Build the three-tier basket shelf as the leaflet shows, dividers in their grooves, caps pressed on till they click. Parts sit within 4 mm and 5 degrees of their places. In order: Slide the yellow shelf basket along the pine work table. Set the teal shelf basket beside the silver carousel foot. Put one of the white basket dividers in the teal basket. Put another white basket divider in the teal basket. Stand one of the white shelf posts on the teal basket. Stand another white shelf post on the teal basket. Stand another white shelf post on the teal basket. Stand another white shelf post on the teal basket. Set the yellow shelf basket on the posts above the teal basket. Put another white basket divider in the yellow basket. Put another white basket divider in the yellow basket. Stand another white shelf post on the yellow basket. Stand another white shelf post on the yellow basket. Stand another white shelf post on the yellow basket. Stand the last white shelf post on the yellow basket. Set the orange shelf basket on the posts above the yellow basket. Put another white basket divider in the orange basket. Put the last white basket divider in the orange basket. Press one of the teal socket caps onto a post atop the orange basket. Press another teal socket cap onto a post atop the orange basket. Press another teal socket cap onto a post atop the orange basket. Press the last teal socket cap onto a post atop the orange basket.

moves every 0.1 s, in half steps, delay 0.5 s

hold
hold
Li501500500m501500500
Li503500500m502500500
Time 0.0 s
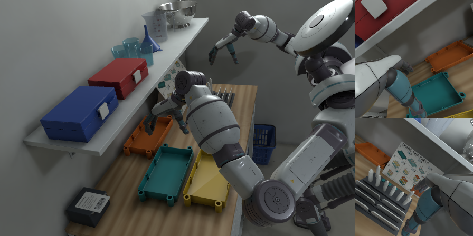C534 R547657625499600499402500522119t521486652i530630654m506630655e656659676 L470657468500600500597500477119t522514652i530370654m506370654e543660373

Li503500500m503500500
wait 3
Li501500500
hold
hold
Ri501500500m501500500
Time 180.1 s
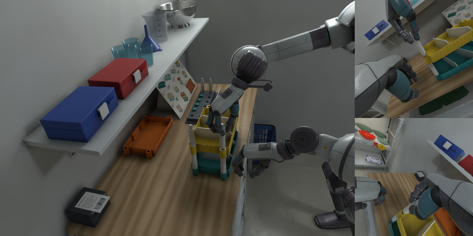C534 R523653454495600499407495463009t521542652i533567653m509575654e575635572 L540681426473596508592528473020t521462653i533422654m509421655e660625332

hold
hold
Rt499511497i499497499m500492497
R500500500t501500500i500499500m500499500
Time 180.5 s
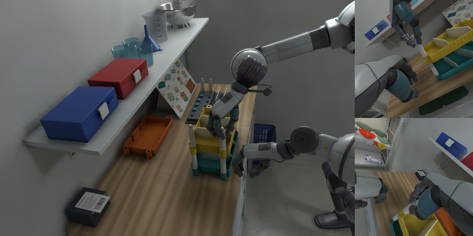C534 R523656454495600499407495463009t521542652i533567653m509575654e576637572 L540681426473596508592528473020t521462653i533422654m509421655e660625332

Rt500499500i500501500m500501500
hold
R500500500t500500499i500501500
R500496500t500499500i500502500m500501500
R500486500t500495500i500506500m500505500
R500472500t500490500i501514500m500509499
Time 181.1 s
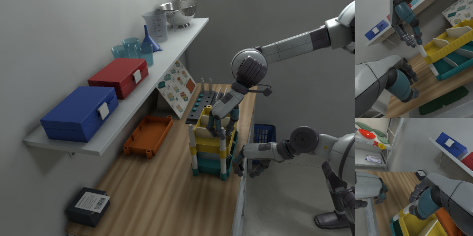C534 R523656454495600499407495463011t522540653i534568654m509576655e576637572 L540681426473596508592528473020t521462653i533422654m509421655e660625332

R500456500t500491501i500514501
R499446502t500496501m500504500
R499448515t500500501
R497456535500498500500m500499500e499474527
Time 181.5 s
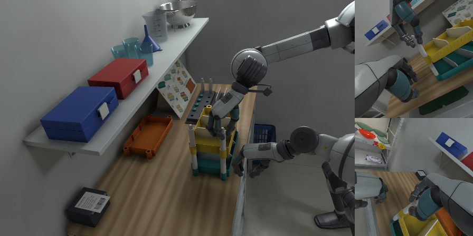C534 R523655454495600499407495463016t521538652i534571654m509578655e576636572 L540681426473596508592528473020t521462653i533422654m509421655e660625332

R494480566500496500500t500501500e509488560
R495500589e520502583
R497520609501494498500e533518600
R498520616501492498500e541516607
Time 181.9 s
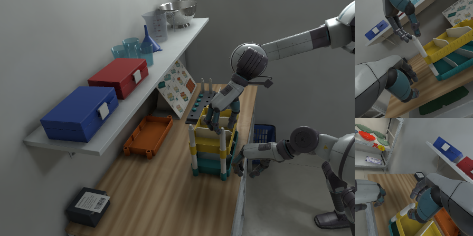C534 R523646454495600499407495463034t521530653i534585655m509586654e574632572 L540681426473596508592528473020t521462653i533422654m509421655e660625332

R499524620501494498500e546516611
R501526619501494498500e552514609
R501524619501494498500e557510606
R501522619501492496500e562506602
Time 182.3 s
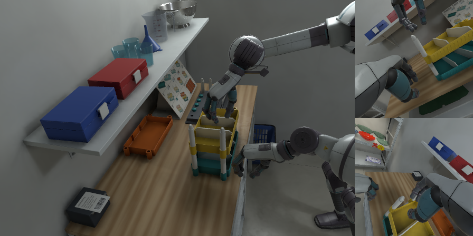C534 R523644470495600499408495460033t521531653i534585655m509585654e578632586 L540681426473596508592528473020t521462653i533422654m509421655e660625332

R503524621501494496500e566504599
R501524621501494498500e569500595
R501526619501494498500e572496592
R502522617499494497500
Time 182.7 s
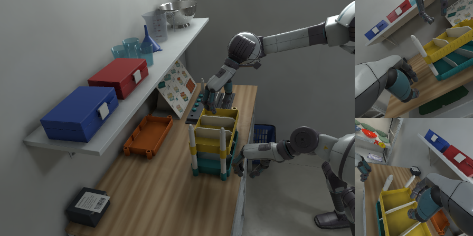C534 R523649494495600499410495456033t521531653i534585655m509585654e589634608 L540681426473596508592529473020t521462653i533422654m509421655e660625332

R501522619499494497500
R503526620501494498500
R501524619501492498500
R501524619501492498500e577474566
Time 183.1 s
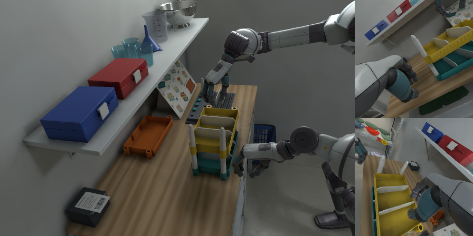C534 R523654518496600499413496452033t521531653i534585655m509585654e603635628 L540681426473596508592528473020t521462653i533422654m509421655e660625332

R501524621501494496500
R503524620501494498500
R501524619501494498500
R501524619501494498500
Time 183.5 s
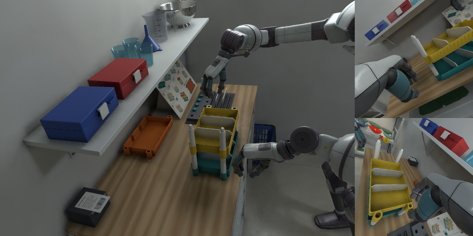C534 R524659542497600499415497447033t521531653i534585655m509585654e618633643 L540681426473596508592528473020t521462653i533422654m509421655e660625332

R501524619501494498500
R503524620501494498500
R501522619501494498500
R501524621501494498500
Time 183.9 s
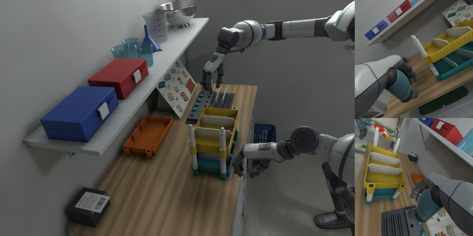C534 R525663566498600499418498443033t521531653i534585655m509585654e634628654 L540681426473596508592528473020t521462653i533422654m509421655e660625332

R501524621501494498500e542476521
R501524619501494498500e537478517
R501520619501494498500e532484513
R502520617501494498500e520486509
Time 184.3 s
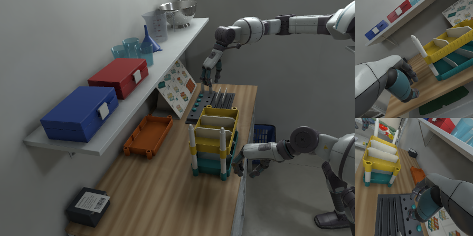C534 R526668590499600500420499440033t521531653i534585655m509585654e646623660 L540681426473596508592528473020t521462653i533422654m509421655e660625332

R502520606501494498500
R500518591503494499500
R501522559
R500524532
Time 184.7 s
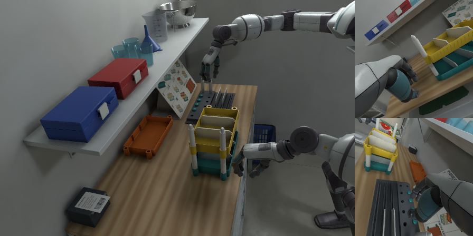C534 R526672614499600499423499436033t521531653i534585655m509585654e653619664 L540681426473596508592528473020t521462653i533422654m509421655e660625332

R501518511
hold
hold
hold
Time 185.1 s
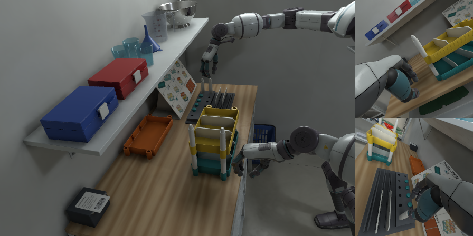C534 R527676632500600500426500433033t521531653i534585655m509585654e655618665 L540681426473596508592528473020t521462653i533422654m509421655e660625332

R500512500
R500524500
R500536500
R499536502
R502538501
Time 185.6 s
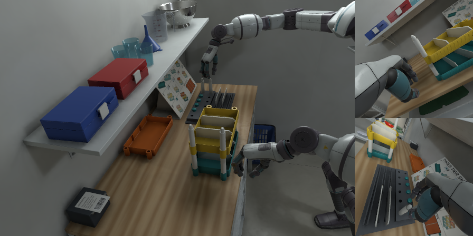C534 R527678634500600500425500433033t521531653i534585655m509585654e655619665 L540681426473596508592528473020t521462653i533422654m509421655e660625332

R502536501t500502500i500498500m500499500
R500530500t500506500i500495500m500496500
R500524500m500496500
R500516500t500505500i500495500m500496500
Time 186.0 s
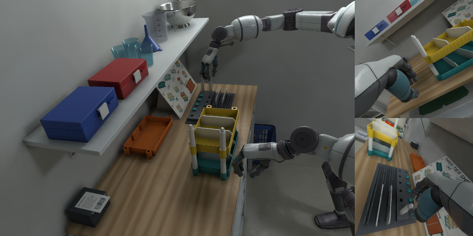C534 R527683634500600500425500433033t521531653i534585655m509585654e655621664 L540681426473596508592528473020t521462653i533422654m509421655e660625332

Rt500505500i500495500m500496500
Rt500505500i500495500m500496500
Rt500505500i500495500m500496500
Rt500505500i500495500m500496500
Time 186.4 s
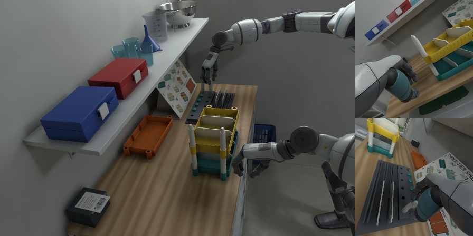C534 R527690634500600500425500433027t521534653i534581655m509582654e655623664 L540681426473596508592528473020t521462653i533422654m509421655e660625332

Rt500501500i500499500m501500500
Rt501510497i499496498m500496498
R500498500t502520493i498492497m499492496
R500490500t502526490i498488496m499488495
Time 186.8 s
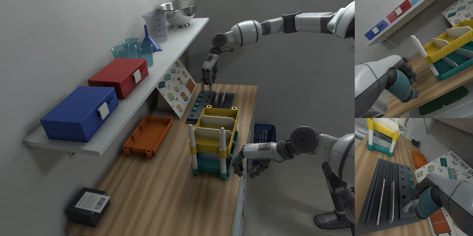C534 R527692634500600500425501433016t522540654i534576655m509578654e655623664 L540681426473596508592528473020t521462653i533422654m509421655e660625332

R500480500t502524491i498488496
R500472500i498487495m500487495
R500470500
R500472500
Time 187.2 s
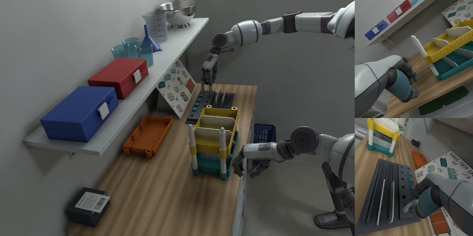C534 R527692634500600500425501433013t522542653i534574655m509577654e655623664 L540681426473596508592528473020t521462653i533422654m509421655e660625332

R500476500
hold
R500494500
hold
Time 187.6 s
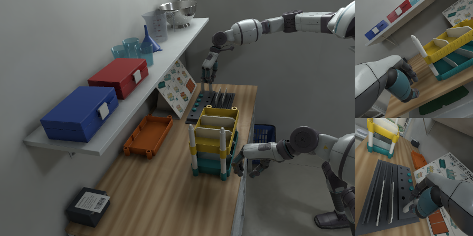C534 R527687634500600500425500433010t522544653i534573654m509576654e655622664 L540681426473596508592528473020t521462653i533422654m509421655e660625332

hold
R500490500
R499480496
R498474480499502502500
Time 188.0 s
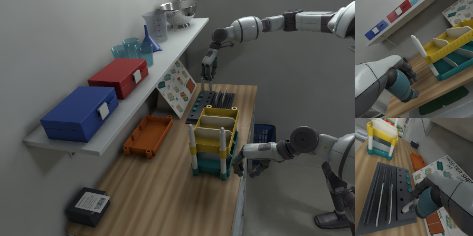C534 R527683634500600500425501433010t522544653i534573654m509576654e655621664 L540681426473596508592528473020t521462653i533422654m509421655e660625332

R497476459499504502500
R496474433500506500500
R493470411500508500500e487498495
R491466397499510502500e483500494
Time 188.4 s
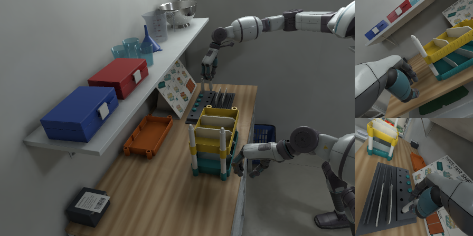C534 R527682634500600500425501433010t522544653i534573654m509576654e655620664 L540681426473596508592528473020t521462653i533422654m509421655e660625332

R490462393499510502500e475500492
R493464390499510502500
R491460389499512502500
R493462392499512502500
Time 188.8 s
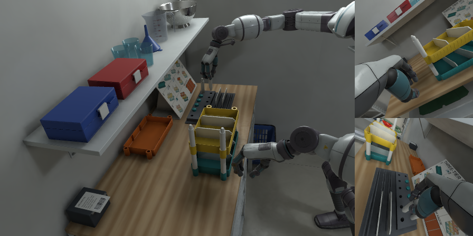C534 R526676622500600500423500436010t522544653i534573654m509576654e654620664 L540681426473596508592528473020t521462653i533422654m509421655e660625332

R491462391499510502500
R491462391499510502500
R491462389499510502500e439516468
R491460391501510503500e434512465
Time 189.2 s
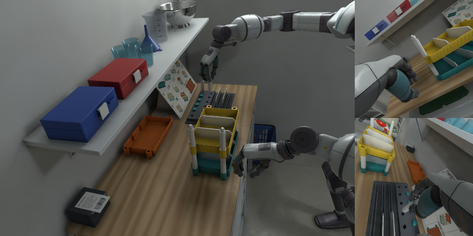C534 R524669600499600500418499443010t522544653i534573654m509576654e648621662 L540681426473596508592528473020t521462653i533422654m509421655e660625332

R491460391501510503500e430512459
R491460391499512502500
R493462392499512502500
R492462394499510502500
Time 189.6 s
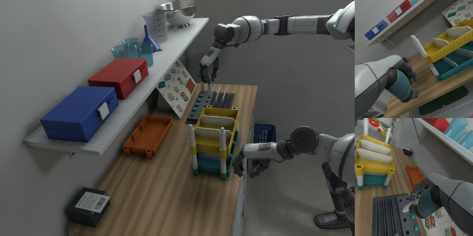C534 R522661578498600500414498449010t522544653i534573654m509576654e637625657 L540681426473596508592528473020t521462653i533422654m509421655e660625332

R492460400501508503500
R494466413501508503500e436498446
R494476430499508502500
R496496456
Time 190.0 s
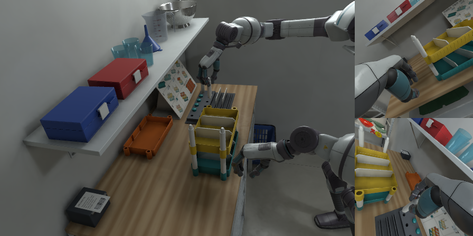C534 R520654557497600501410498456010t522544653i534573654m509576654e623628648 L540681426473596508592528473020t521462653i533422654m509421655e660625332

R500512477500502500500
R500514494
hold
R500500500i497489496m499486494
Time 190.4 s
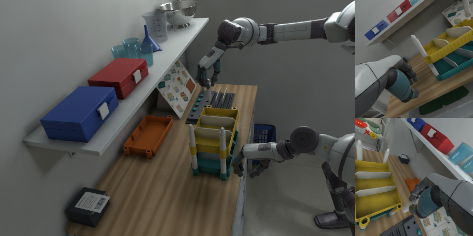C534 R518647539496600501408497462010t522544653i534573654m509576654e610628637 L540681426473596508592528473020t521462653i533422654m509421655e660625332

hold
hold
R496504499
R494510500501500498500t501517494i498491497m499490495
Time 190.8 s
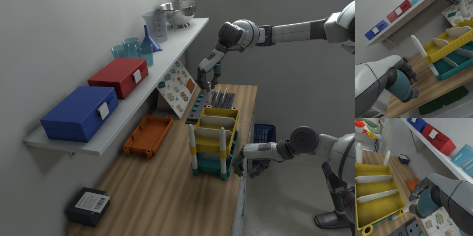C534 R518649536496600501407497463010t522544653i534573654m509576654e608630635 L540681426473596508592528473020t521462653i533422654m509421655e660625332

R496518501t501515495i499492498m499490496
R498520499
R500522500t501516495
R500520500
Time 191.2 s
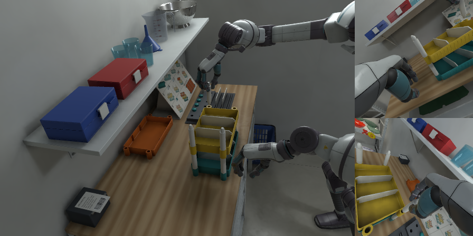C534 R518648536496600501407497463010t522544653i534573654m509576654e608630635 L540681426473596508592528473020t521462653i533422654m509421655e660625332

R500522500
R500520500
R500514500
hold
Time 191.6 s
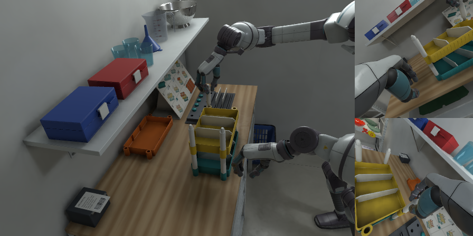C534 R517652536497600501407498462010t522544653i534573655m508576654e608631634 L540681426473596508592528473020t521462653i533422654m509421655e660625332

Rt501517494i498492497m500490495
Rt501520493i498491496m500489495
Rt502522492i497490496m500487494
Rt501511497i499495499m500494498
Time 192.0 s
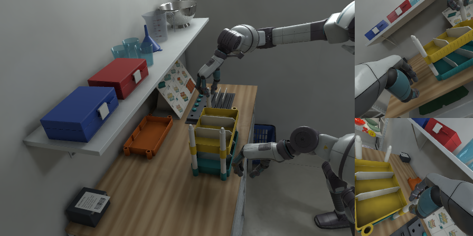C534 R517656536497600501407498463010t522544653i534572655m508576654e609633635 L540681426473596508592528473020t521462653i533422654m509421655e660625332

R500500500t500499500i500500501m499500500
Ri500501500m500501500
R500500500t500499500
Ri500501500m500501500
R500498500t500499500i500501500m500501500
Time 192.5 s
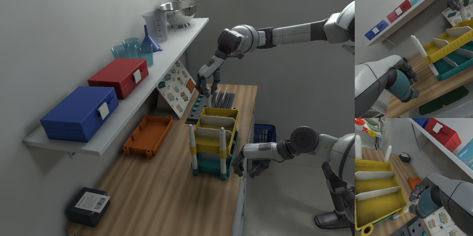C534 R517656536497600501407498463010t522544653i534572654m509576654e609633635 L540681426473596508592528473020t521462653i533422654m509421655e660625332

R500490500t500495500i500506500m500505500
R500480500t500489500i500511500m500509500
R500464500m501508500
R500450500t499495500m501504500
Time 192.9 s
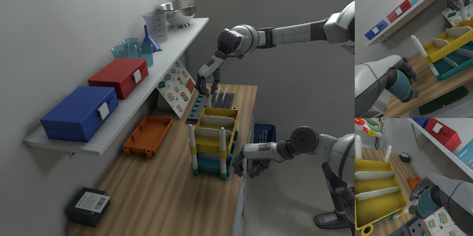C534 R517656536497600502407498463014t522541653i534574655m508578654e609633635 L540681426473596508592528473020t521462653i533422654m509421655e660625332

R498444506i499501500m501499500e491472501
R495450520500502500500e497470508
R491470544498504499500m500498500
R487496568498508499500
